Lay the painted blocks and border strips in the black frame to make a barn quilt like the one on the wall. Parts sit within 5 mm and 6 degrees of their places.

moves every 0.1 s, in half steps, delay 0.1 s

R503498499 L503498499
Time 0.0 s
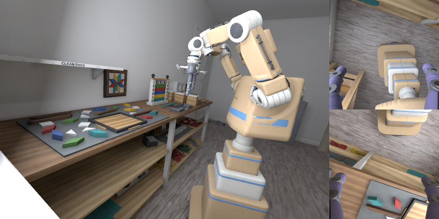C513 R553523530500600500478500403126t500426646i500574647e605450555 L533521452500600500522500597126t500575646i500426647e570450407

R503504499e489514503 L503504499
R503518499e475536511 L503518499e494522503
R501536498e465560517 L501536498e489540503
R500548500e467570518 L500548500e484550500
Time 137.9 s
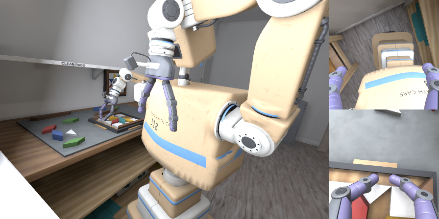C513 R414577468476587457412499547018t500482646i500517646e481521520 L496528344500600500439500579126t500575646i500426647e543462312

R503496499
R503498499
R503506499
R503514499498500499500
R504520500
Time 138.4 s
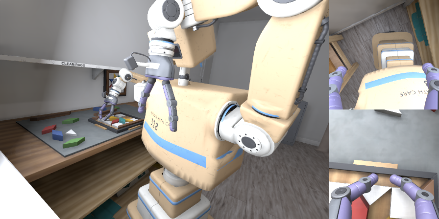C513 R414578468476586456412499547018t500482646i500517646e481522520 L496528344500600500439500579126t500575646i500426647e543462312

R502522501
R503516499
R503510499
R503504502
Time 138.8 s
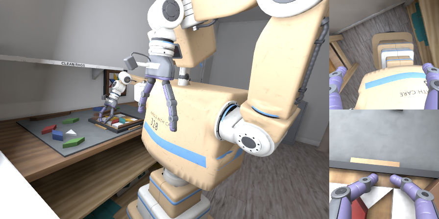C513 R414582468476586455412500547018t500482646i500517646e481523520 L496528344500600500439500579126t500575646i500426647e543462312

R504498505
R506496506
R506498506
R505498503
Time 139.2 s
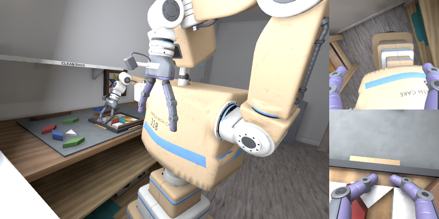C513 R414583469476586455412500547018t500482646i500517646e482523520 L496528344500600500439500579126t500575646i500426647e543462312

hold
hold
R501494498
R500486496
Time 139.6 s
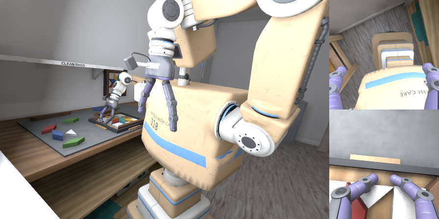C513 R415583469476586455412500547018t500482646i500517646e482523520 L496528344500600500439500579126t500575646i500426647e543462312

R502474497
R503468499
R503468499
R503480499
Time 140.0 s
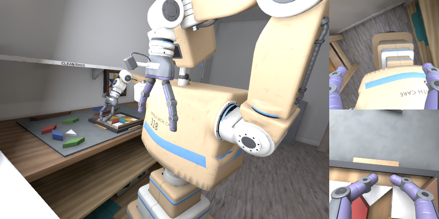C513 R414577469476586456412500547018t500482646i500517646e482521520 L496528344500600500439500579126t500575646i500426647e543462312

hold
R502496501
hold
R500494500t500494500i500506500
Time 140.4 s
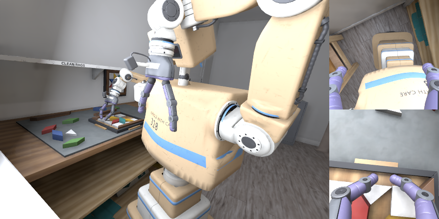C513 R414577469476586455412500547018t500482646i500517646e482520520 L496528344500600500439500579126t500575646i500426647e543462312

R497486501t500492500i500508500
R490480506497500501500
R471482516494504503500e485506503
R446490527490506506500
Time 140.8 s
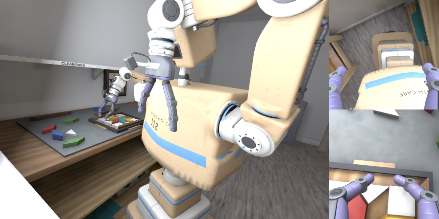C513 R411574471475585454412500548033t500474646i500525646e480520520 L496528344500600500439500579126t500575646i500426647e543462311

R421496538485508510500
R403496546481510513500
R395496551481512513500
R394496553483512513500
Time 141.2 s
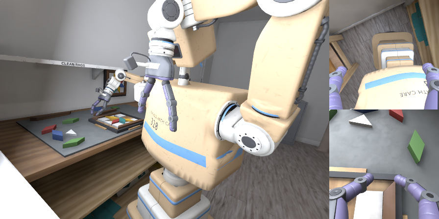C513 R392573479467577445415501553034t500474646i500525646e471522520 L496528344500600500439500579126t500575646i500426647e543462311

R394498553482512515500
R395498551482512515500
R394500550482514515500
R394502550484514516500
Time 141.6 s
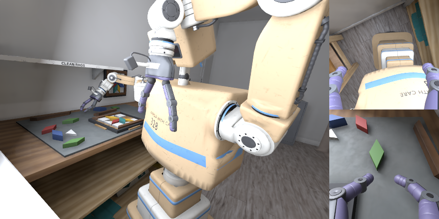C513 R370574490456566439420501559034t500474646i500525646e456524518 L496528344500600500439500579126t500575646i500426647e543462311

R393504552483514518500
R396508549484512516500
R412510542487510515500
R434510532491510511500
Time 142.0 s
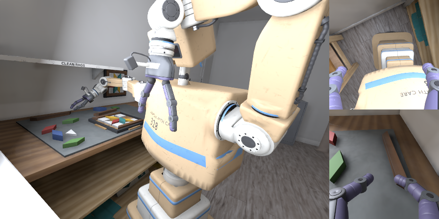C513 R348576499445553435424501565034t500474646i500525646e435527509 L496528344500600500439500579126t500575646i500426647e543462311

R464500519496506507500
R487494507
hold
hold
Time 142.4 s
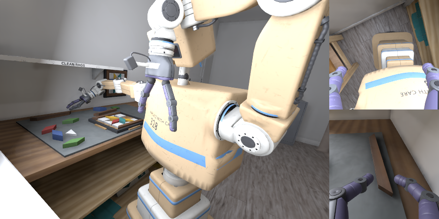C513 R343577502442550436426500567034t500474646i500525646e429529505 L496528344500600500439500579126t500575646i500426647e543462311

hold
hold
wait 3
R504506500
R504518500500502500500
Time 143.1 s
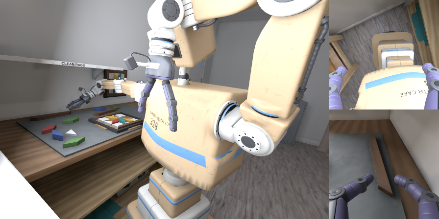C513 R343577502442550436426500567034t500474646i500525646e429529505 L496528344500600500439500579126t500575646i500426647e543462311

R503526499
R505532498
R505526498
R506516497
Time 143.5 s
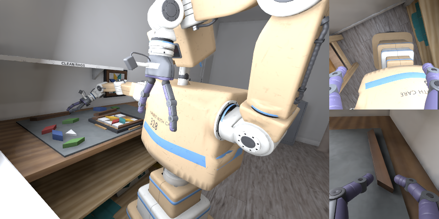C513 R343584502442550436426500567034t500474646i500525646e431533506 L496528344500600500439500579126t500575646i500426647e543462311

R517506491
R527500488
R530494487
R527494488
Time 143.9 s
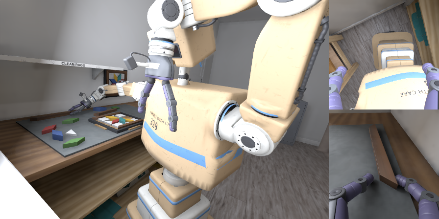C513 R346586501441550436426500568035t500474646i500525646e437533510 L496528344500600500439500579126t500575646i500426647e543462311

R526494487
R526496487
R524496486
R521494487
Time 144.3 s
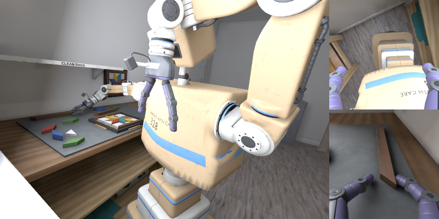C513 R351585498441550436426500568035t500474646i500525646e444534513 L496528344500600500439500579126t500575646i500426647e543462311

R521494487
R522496485
R522496485
R521494487
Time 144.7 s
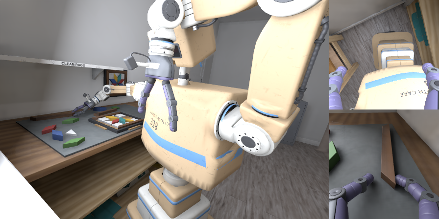C513 R355585495441550436426500568035t500474646i500525646e449536516 L496528344500600500439500579126t500575646i500426647e543462311

R515496490
R507496495
R500488500
R498478503
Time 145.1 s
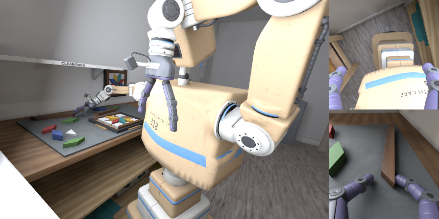C513 R357585494442550436426500568035t500474646i500525646e451536516 L496528344500600500439500579126t500575646i500426647e543462311

R499462502
R491452488
R433460428
R381478373
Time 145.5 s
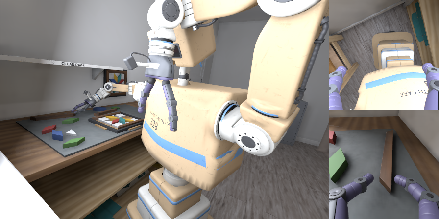C513 R355578493441550436426500568035t500474646i500525646e447533515 L496528344500600500439500579126t500575646i500426647e543462311

R401486391
R460492457
hold
hold
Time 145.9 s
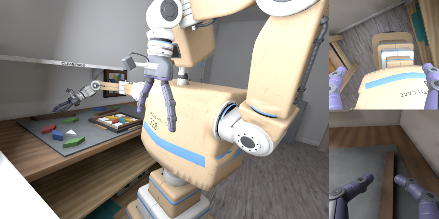C513 R338577476442551436426500567035t500474646i500525646e436533510 L496528344500600500439500579126t500575646i500426647e543462311

R503488499
R501482498500502500500
R497492501500508500500
R494506503501514503500
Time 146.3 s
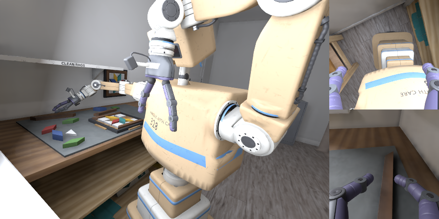C513 R338575476441550437427500568035t500474646i500525646e437533510 L496528344500600500439500579126t500575646i500426647e543462311

R494506503
R499500502499504502500
hold
hold
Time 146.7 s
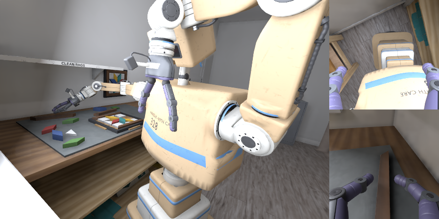C513 R337576476437550440431500572035t500474646i500525646e438534510 L496528344500600500439500579126t500575646i500426647e543462311

R503504499500502500500
R503516499
R503524499
R503526499
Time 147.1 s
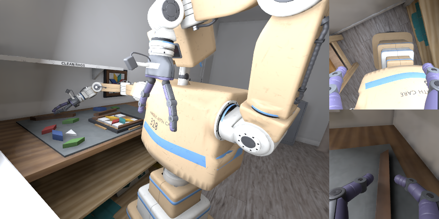C513 R337579476437550441432500573035t500474646i500525646e438535510 L496528344500600500439500579126t500575646i500426647e543462311

R503520499
R503512499
R503504499
hold
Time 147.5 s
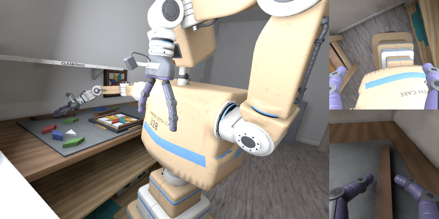C513 R337584476437550441432500573035t500474646i500525646e438536510 L496528344500600500439500579126t500575646i500426647e543462311

hold
hold
R504496500t500505500i500495500
hold
R504496500t500505500
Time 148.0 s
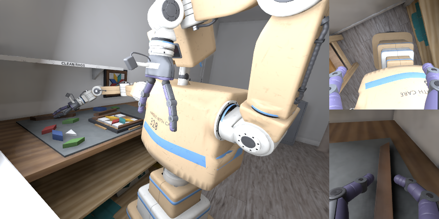C513 R337584476437550441432500573028t500477646i500522646e438536510 L496528344500600500439500579126t500575646i500426647e543462311

R504496500500498500500t500505500i500495500
Rt500505500i500496500
Rt500505500i500495500
Rt500502499i500498499
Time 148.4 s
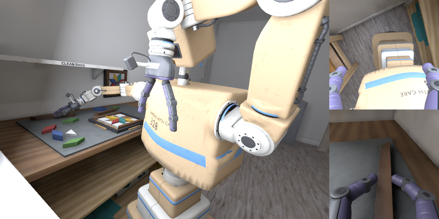C513 R337584476437550440431500572021t500482647i500519647e438535510 L496528344500600500439500579126t500575646i500426647e543462311

Rt500504498i500493497
Rt500505498i500491497
R503492499t500506498
R503482499
R503466499
R507446499500498500500
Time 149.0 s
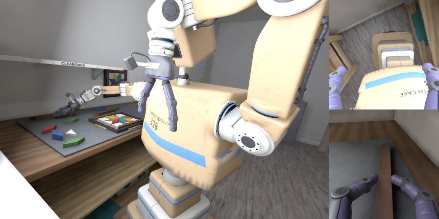C513 R337582476437550440431500572019t500482646i500519646e438535510 L496528344500600500439500579126t500575646i500426647e543462311

R517432498500492500500
R536450497500478500500
R550476496500466500500
R549490495500468500500
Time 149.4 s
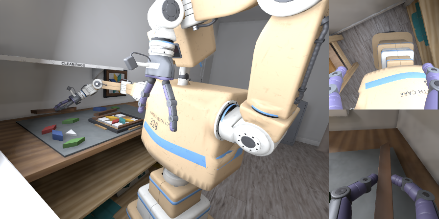C513 R342572476443550434424500565019t500482646i500519646e438531511 L496528344500600500439500579126t500575646i500426647e543462311

R538494494500474500500
R532496495500478500500
R531496497500480500500
R532496495500480500500e468492480
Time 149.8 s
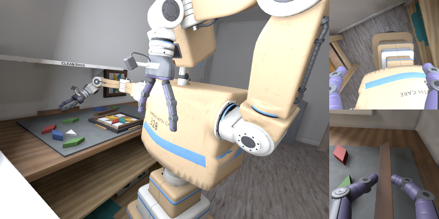C513 R349572475456550425414500550019t500482646i500519646e436529509 L496528344500600500439500579126t500575646i500426647e543462311

R531494497500480500500e460490473
R531494494500478500500e464480475
R533500494501478498500e483474486
R537498491500476500500
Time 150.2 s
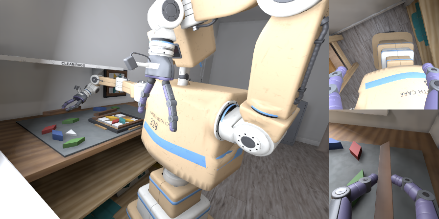C513 R355571475467550420407499538019t500482646i500519646e430525505 L496528344500600500439500579126t500575646i500426647e543462311

R541496493500476500500
R541496493500476500500
R541498493500476500500
R545496493500472500500
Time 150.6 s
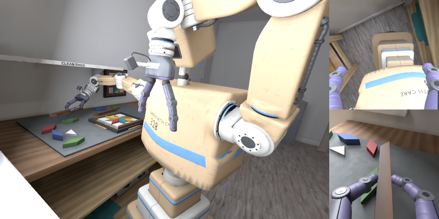C513 R363571473481550416402500521019t500482646i500519646e431520506 L496528344500600500439500579126t500575646i500426647e543462311

R568496490500456500500
R592496488500438500500
R606498484498430499500
R608498483499428497500
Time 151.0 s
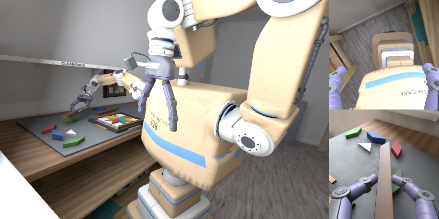C513 R378571471511550414401499486019t500482646i500519646e429513502 L496528344500600500439501579126t500575646i500426647e543462311

R607498482500430500500
R607500482500428500500
R603500480500430500500
R600500481500432500500
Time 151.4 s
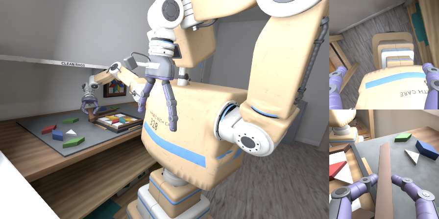C513 R401571468552550431420500440019t500482646i500519646e425502494 L496528344500600500439501579126t500575646i500426647e543462311

R585498484500444500500
R565498486500458500500
R534498492500478500500
R514498499
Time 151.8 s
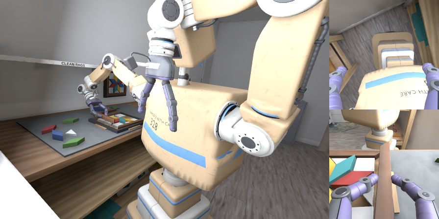C513 R417572465573549453446500416019t500482646i500519646e420494482 L496528344500600500439501579126t500575646i500426647e543462312

hold
R502498501
hold
hold
